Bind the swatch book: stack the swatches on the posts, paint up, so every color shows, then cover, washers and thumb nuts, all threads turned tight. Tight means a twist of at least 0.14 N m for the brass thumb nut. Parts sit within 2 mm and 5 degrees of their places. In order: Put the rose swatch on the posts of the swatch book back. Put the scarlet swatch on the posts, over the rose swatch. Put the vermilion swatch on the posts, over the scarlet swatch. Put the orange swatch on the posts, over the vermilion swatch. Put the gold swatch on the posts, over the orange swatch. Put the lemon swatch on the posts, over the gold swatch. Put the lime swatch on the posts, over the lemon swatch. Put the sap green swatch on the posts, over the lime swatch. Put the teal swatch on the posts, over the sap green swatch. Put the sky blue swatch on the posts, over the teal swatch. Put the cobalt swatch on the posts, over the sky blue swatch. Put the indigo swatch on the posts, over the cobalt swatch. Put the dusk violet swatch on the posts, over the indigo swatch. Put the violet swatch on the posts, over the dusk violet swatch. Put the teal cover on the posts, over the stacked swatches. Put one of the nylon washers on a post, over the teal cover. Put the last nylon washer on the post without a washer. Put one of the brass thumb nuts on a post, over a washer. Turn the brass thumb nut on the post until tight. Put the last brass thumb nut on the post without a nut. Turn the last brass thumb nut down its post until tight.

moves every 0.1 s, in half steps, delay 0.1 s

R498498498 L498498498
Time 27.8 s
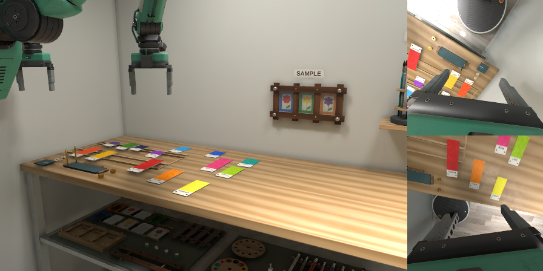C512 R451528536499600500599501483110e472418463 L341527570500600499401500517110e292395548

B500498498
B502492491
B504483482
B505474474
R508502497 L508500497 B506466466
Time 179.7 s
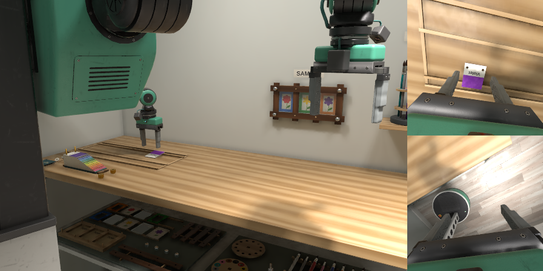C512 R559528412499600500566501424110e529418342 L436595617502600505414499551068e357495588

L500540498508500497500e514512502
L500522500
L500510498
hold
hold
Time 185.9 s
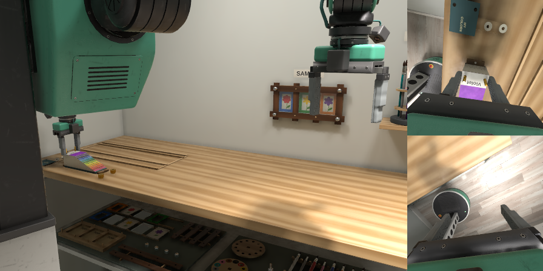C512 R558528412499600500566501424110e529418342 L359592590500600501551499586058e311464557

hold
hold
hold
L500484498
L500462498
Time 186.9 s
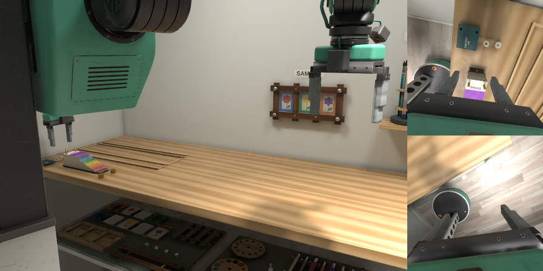C512 R558528412499600500566501424110e529418342 L347583593499600501552500585069e306458549

L397530526e495508495
L410524522500502500500
L435516514
L462508506
L468504503
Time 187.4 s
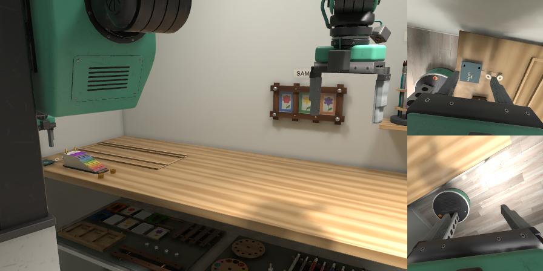C512 R559528411499600500565501424110e529418342 L327590599497600502553499585069e305459548

hold
hold
hold
L485516494
L490536489
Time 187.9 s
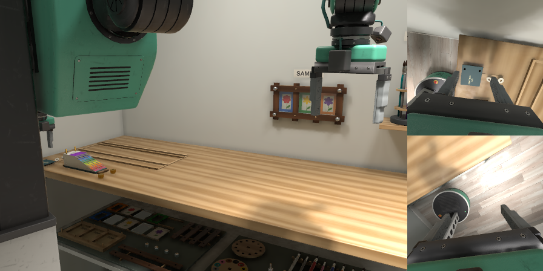C512 R559528412499600501566501424110e529418342 L325590599495600504555500583069e306458550

L495554491492494487500
L501558494
L499546496
L500530498
L495514497
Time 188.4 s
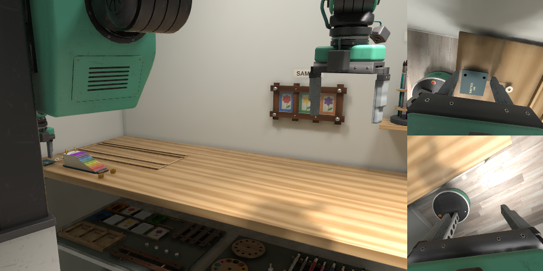C512 R559528412499600500566501425110e529418343 L325602597496600503553499585069e310464556

hold
hold
hold
L497502496493498491482
hold
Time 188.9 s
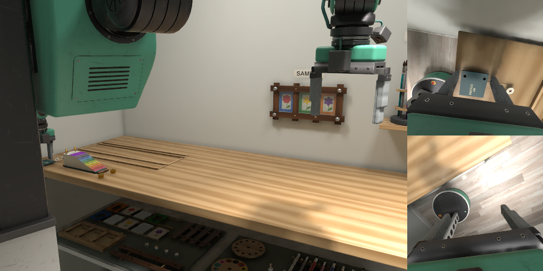C512 R559528412499600501566501424110e529418342 L325603597496600503553499585069e311465557

hold
hold
L497498496
L497474496
L499442494495500491490
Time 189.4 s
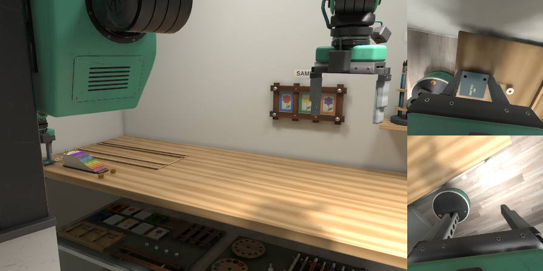C512 R559528412499600500566501424110e529418342 L325602597496600502553500585058e311465557

L507404493495500493500
L528386488493500491500e462452425
L572410481491500491500e479472455
L611450475489498494500e500494498
L629480472489498494500e512510524
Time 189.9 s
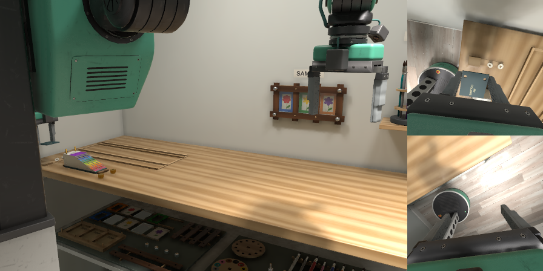C512 R558528412499600500566501425110e529418342 L335581594502600497552502585058e303456544

L626496475489500494500e515520534
L596508479491500493500
L562514484
L529510489
hold
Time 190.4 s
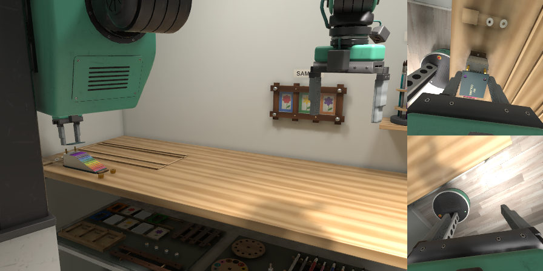C512 R558528412499600500566501424110e529418342 L361582589506599490552506585058e307460552

hold
hold
L498500498502500502500
L496502501511500508500
L492502501518500513500
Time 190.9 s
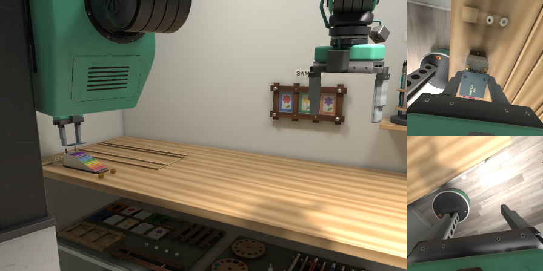C512 R558528412499600500566501424110e529418342 L361582589504600492552505586058e308461553

L490502504516500510500
L492502503
L492504503
L492506501
L496508501
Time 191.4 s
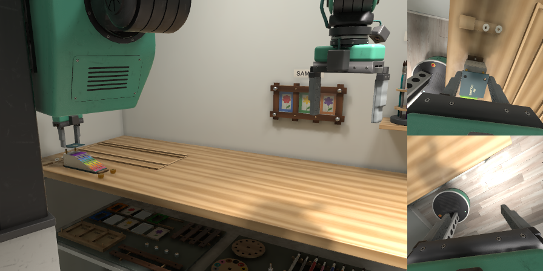C512 R558528412499600500566501424110e529418342 L359584590499600500552500586058e308460553

L498508498
L500508498
L500508498
L500508498
L498508498
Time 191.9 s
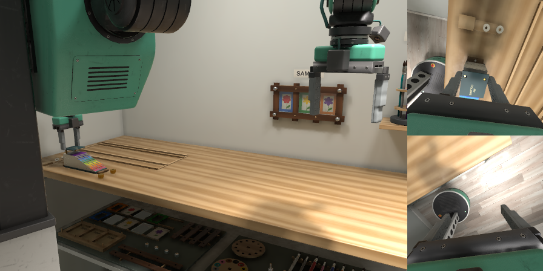C512 R558528412499600500566501424110e529418342 L359586590499600500551500586058e309461555

L498510500
L498510500
L498506500
L498506500
L496508501
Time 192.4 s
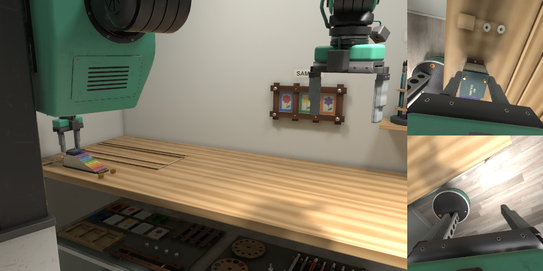C512 R558528412499600500566501424110e529418342 L359589590499600500552500586058e310462556

L496508501
L496506501504498499500
L496506501508498499500
L498500500498500500500
hold
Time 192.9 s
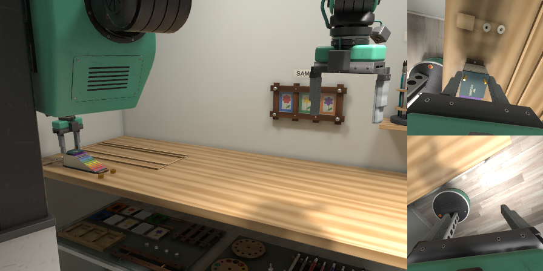C512 R559528412499600500566501424110e529418342 L359590590499600502551498586058e310462557

hold
hold
hold
hold
L498504500507498505500
L498508500511498508500
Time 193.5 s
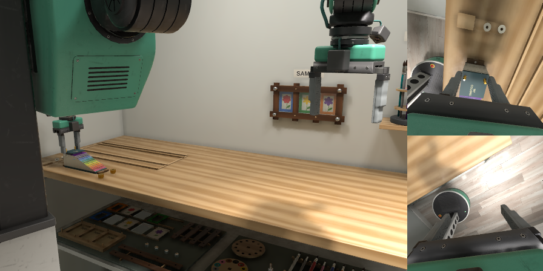C512 R558528412499600500566501424110e529418342 L359590590499600501552500586058e311463557

L498510500513500508500
L500510500511500506500
L500510500507500503500
hold
hold
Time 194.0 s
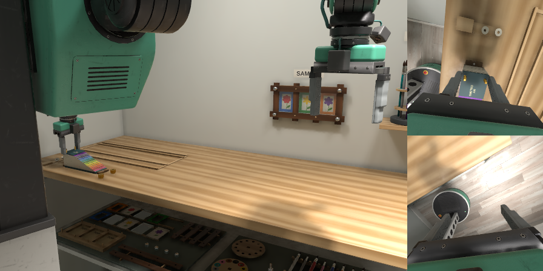C512 R559528412499600500566501425110e529418342 L359590590493599511551494586058e311463558

hold
L500506500498500498500
L498502500495500495500
L498498500491500491500
L498494500490500489500
L496494501
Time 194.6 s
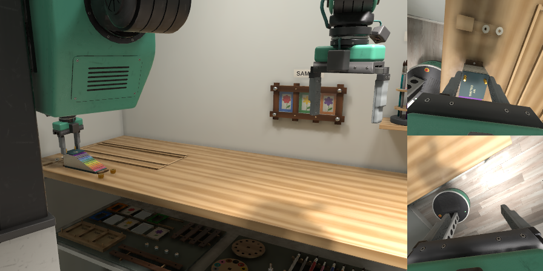C512 R558528412499600500566501424110e529418342 L359590590497600507551496586058e311462557

L496496501500498498500
L496502501
L496506503
L496506503
hold
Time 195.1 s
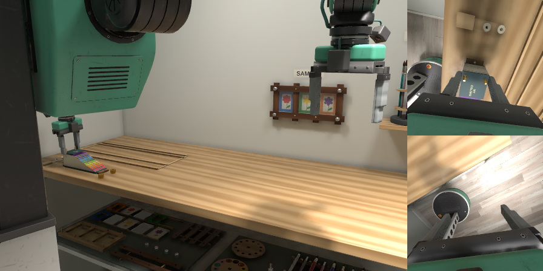C512 R559528412499600500566501424110e529418342 L359590590500600504551497586058e311462557

hold
L498504500507500509500
L500504500514500514500
L500504500512500510500
hold
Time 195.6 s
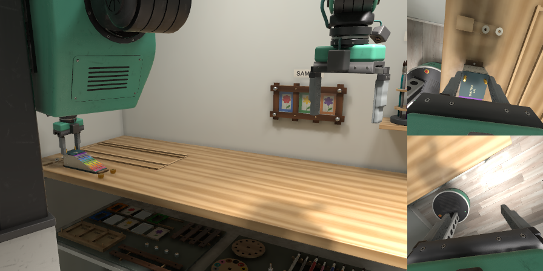C512 R559528412499600500566501424110e529418342 L359590590493599510551495586058e311463558

hold
hold
L498500502487500496500
L498496502474500492500
L498494502481500493500
L498496502
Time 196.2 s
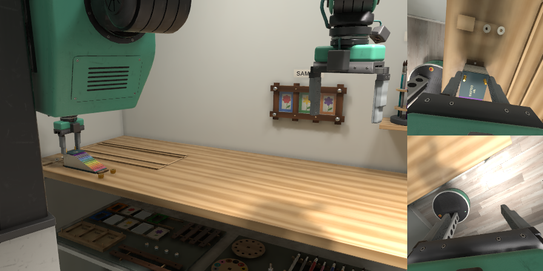C512 R558528412499600500566501424110e529418342 L359590590496600500552502586058e312463559

hold
hold
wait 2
L498498502
L498502502
L496506503
